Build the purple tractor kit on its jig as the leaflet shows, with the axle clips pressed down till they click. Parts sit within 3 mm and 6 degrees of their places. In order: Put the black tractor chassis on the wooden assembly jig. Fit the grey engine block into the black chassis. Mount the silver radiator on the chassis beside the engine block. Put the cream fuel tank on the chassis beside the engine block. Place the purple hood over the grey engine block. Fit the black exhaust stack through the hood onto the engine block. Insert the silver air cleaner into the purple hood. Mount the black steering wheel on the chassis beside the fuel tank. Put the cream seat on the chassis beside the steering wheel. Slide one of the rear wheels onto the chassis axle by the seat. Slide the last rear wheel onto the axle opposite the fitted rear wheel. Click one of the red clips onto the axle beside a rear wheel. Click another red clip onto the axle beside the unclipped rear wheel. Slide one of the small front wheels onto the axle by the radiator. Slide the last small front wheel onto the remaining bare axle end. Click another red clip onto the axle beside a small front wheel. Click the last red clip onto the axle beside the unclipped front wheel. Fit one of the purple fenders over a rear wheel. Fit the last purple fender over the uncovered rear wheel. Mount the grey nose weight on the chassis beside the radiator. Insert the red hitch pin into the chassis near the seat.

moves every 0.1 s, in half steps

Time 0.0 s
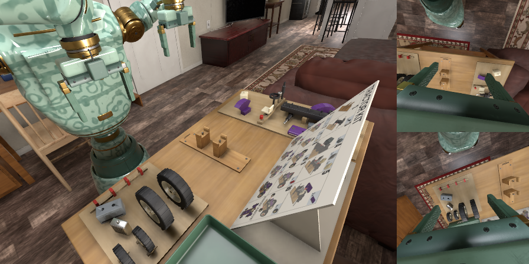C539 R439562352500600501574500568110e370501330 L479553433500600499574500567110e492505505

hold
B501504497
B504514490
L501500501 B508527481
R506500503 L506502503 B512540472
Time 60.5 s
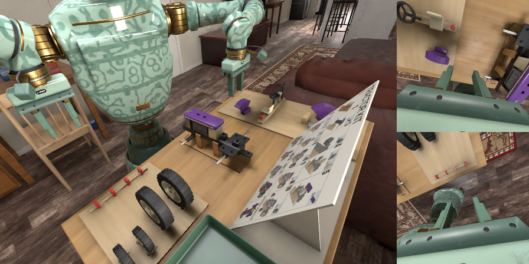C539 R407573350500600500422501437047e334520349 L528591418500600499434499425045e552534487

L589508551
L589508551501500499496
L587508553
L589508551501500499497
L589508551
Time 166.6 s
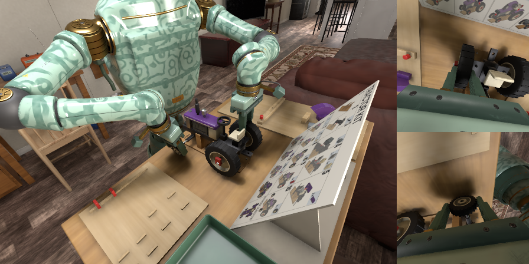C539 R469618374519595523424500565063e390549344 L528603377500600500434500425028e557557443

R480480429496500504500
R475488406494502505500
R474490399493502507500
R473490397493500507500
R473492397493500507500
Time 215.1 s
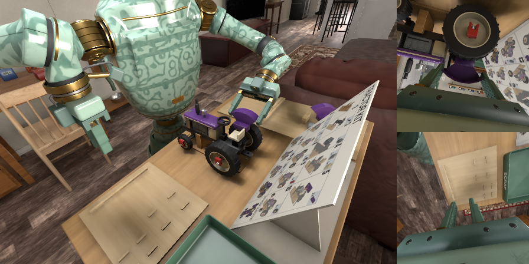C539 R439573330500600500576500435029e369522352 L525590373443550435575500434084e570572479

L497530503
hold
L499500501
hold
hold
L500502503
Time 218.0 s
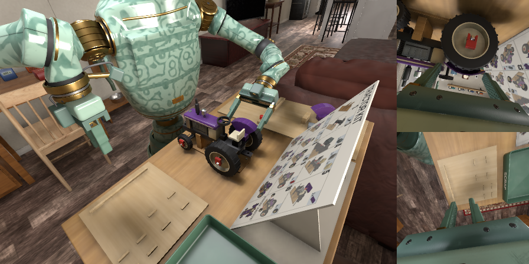C539 R439573330500600500576500435029e369522352 L525595373443550435575500434096e569573480

L499444501
L500456500
L500472500
L499486501
hold
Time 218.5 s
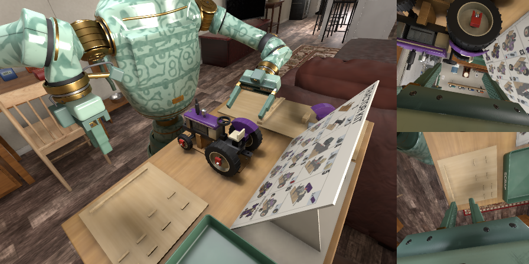C539 R439573330500600500576500435029e369522352 L525583373443550435575500434096e571568479

hold
hold
L503500500500500497500
L508502500499504493500
L520508501496508484500
L532512503493512471500
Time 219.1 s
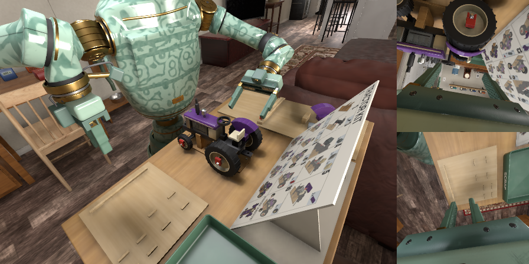C539 R439573330500600500576500435029e369522352 L527584373444553436573495432096e572567478

L548516505490518460500
L563518507489526453500
L577520510489534444500e503490494
L589520516491540437500e503490494
L595520523493546433500e506484495
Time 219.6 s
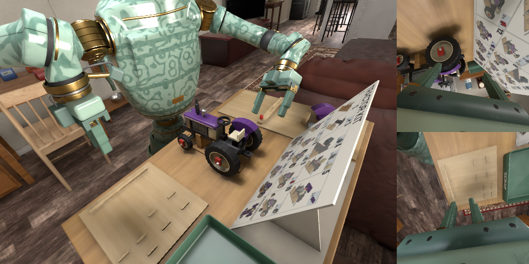C539 R439573330500600500576500435029e369522352 L545589375457570443541459419096e573564478

L606516532495554430500e507480496
L613510539500560432500e506478495
L614506547504566436500e507478493
L614500555508570441500e507478493
L610496562512574445500e507478496
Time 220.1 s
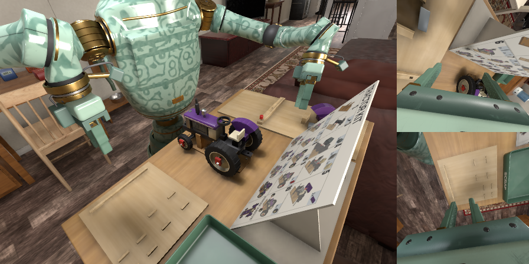C539 R439573330500600500576500435029e369522352 L576592386478590462462456419096e575559477

L604490567516574452500e506476497
L595486570517574460500e506478497
L587484570518570467500e506480495
L578482567519564474500e504482496
L566484562519560479500e504484496
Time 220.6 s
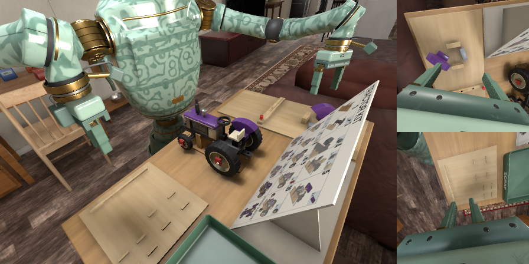C539 R439573330500600500576500435029e369522352 L601589404493599486409488461096e576553476

L553484554519552485500e503486497
L544486547516542491500
L533488535513532493500
L520490525509522495500
L509496513
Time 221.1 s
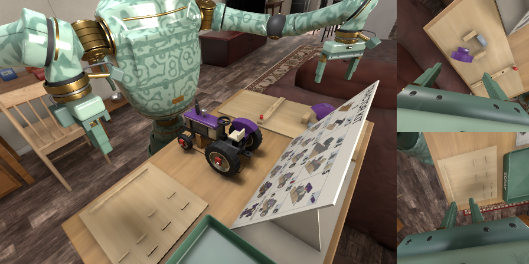C539 R439573330500600500576500435029e369522352 L612585415500600499400499496096e577550476

L501498504501502499500
hold
L500498500500500500500
hold
L500508500
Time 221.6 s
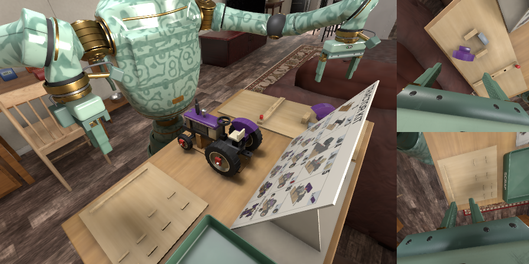C539 R439573330500600500576500435029e369522352 L612585416500600500400500498096e577550476

L499532499
L499556499500500500506
L500572500499500499500
L501576501
L500564503
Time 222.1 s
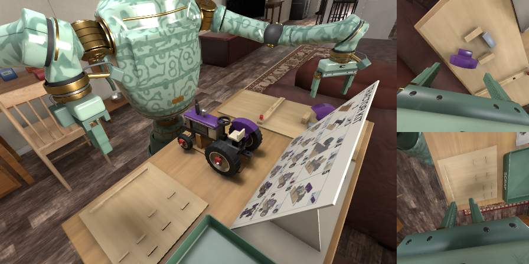C539 R439573330500600500576500435029e369522352 L612602415500600500400500497102e575558476

L499544501
L500520500
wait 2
L499498501
hold
L499504501
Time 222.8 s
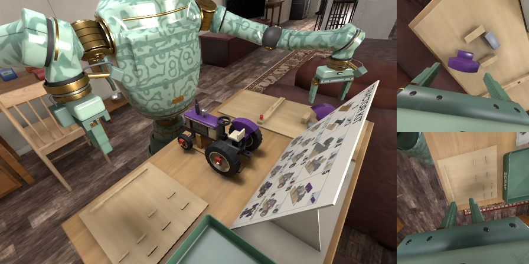C539 R439573330500600500576500435029e369522352 L612607415500600500400500497102e574561477

L499518501499500501500
L497532500499500501497
L497538500499500501500
L499534501499500501492
L499524501
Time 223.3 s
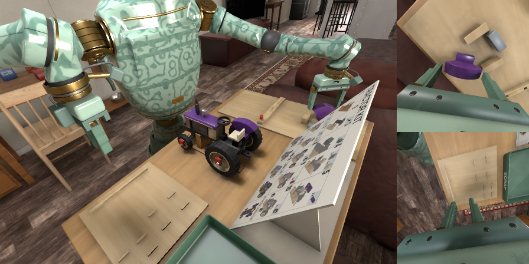C539 R439573330500600500576500435029e369522352 L612615416499600499400499497093e573565477

L499516501
hold
L500500500
L500498500499500499460
L500498500499500499460
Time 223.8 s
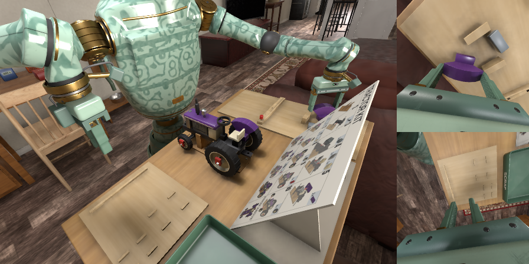C539 R439573330500600500576500435029e369522352 L612617415500600498400500498084e572566477

L499498501500500500490
L499498501500500500490
L500498500500500500490
hold
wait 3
L496476498500498500500
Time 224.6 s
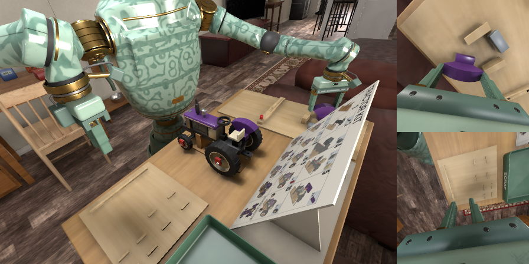C539 R439573330500600500576500435029e369522352 L612617415499600498400499497084e572566477

L487454495500492500500
L464446479500476500500
L438448462500460500500
L421450453501450501500
L415454450501444501500
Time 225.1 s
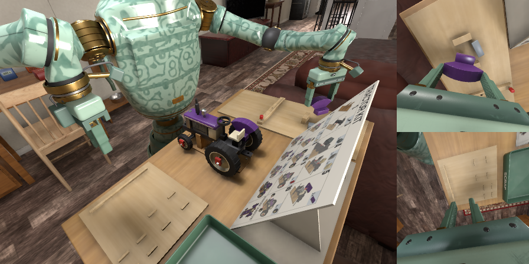C539 R439573330500600500576500435029e369522352 L600604408500600498404500471084e574562476

L414458449501444501500
L414458449500444500500
L414456449500444500500
L413456450500444503500
L414456449500444503500
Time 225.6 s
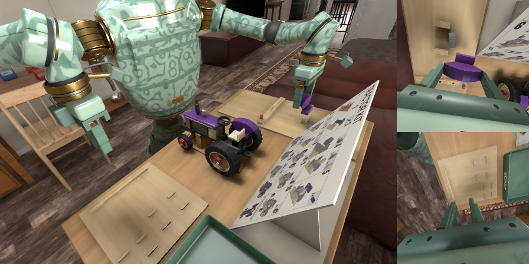C539 R439573330500600500576500435029e369522352 L577592395501600499433500426084e573553466

L414458449500444500500
L415456450500444500500
L415456450500444500500
L415456450500444500500
L415458450500444500500
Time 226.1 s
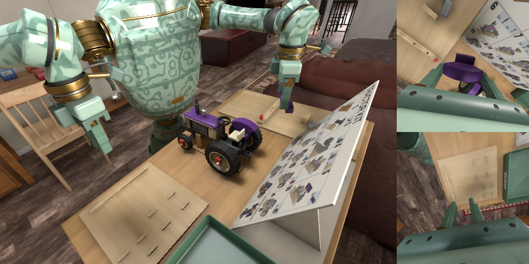C539 R439573330500600500576500435029e369522352 L556582382501600500475500403084e567540450

L415456450499444501500
L415456450497444500500
L415458450499444499500
L415460450500446500500
L414468449499444501500
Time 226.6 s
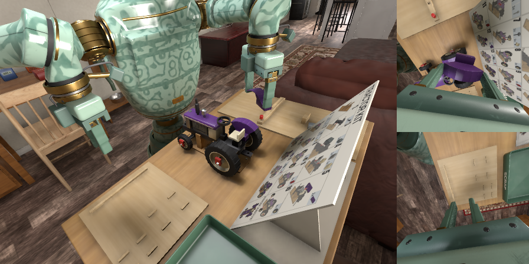C539 R439573330500600500576500435029e369522352 L532571368501600501527500404084e553525434

L415482450497444500500
L421506453497448500500
L429532459499454501500
L446560468500464500500
L465578480499476499500
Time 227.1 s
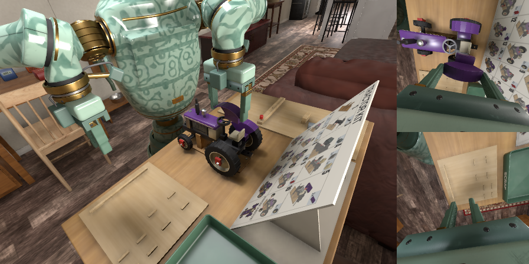C539 R439573330500600500576500435029e369522352 L510575355501600501571500430084e534524423

L482584489497488500500
L492582497499494501500
L497570500
L501552501
L501526501
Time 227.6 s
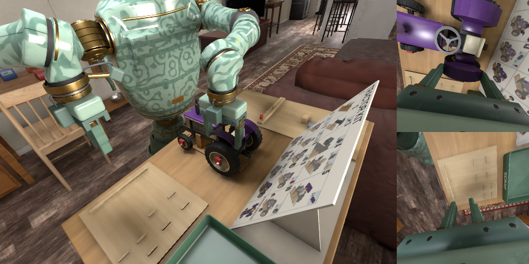C539 R439573330500600500576500435029e369522352 L507593353500600501576500435084e532536421

hold
L500500503
hold
hold
L497502500499500499500
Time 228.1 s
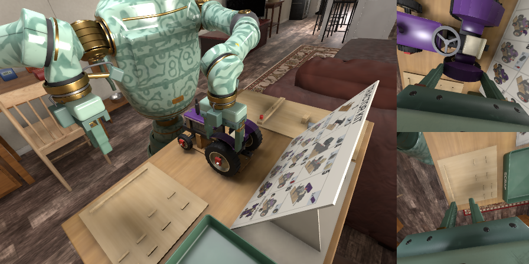C539 R439573330500600500576500435029e369522352 L507596353500600500576500435084e532537421

L496504498
L496506498
L500508500
L501508501
L500508503
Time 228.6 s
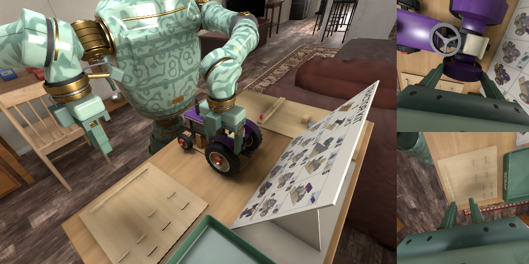C539 R439573330500600500576500435029e369522352 L507598353501600500576499435084e531538421

L499508501
L500508500
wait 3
L500500500
hold
hold
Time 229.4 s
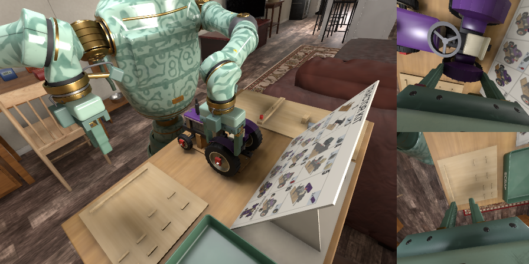C539 R439573330500600500576500435029e369522352 L507599353501600500576499435084e531539421

hold
L500498500
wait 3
L500500503500500500512
hold
hold
L500498500
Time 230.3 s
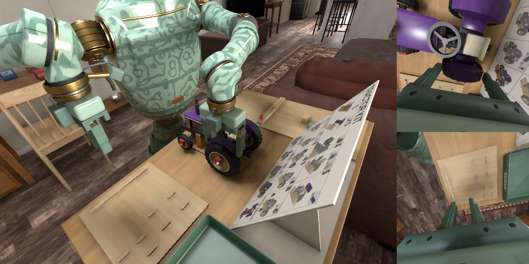C539 R439573330500600500576500435029e369522352 L507599353501600500576499435096e531539421

L500494500
L499476501
L503454503
L515432510
L535428520
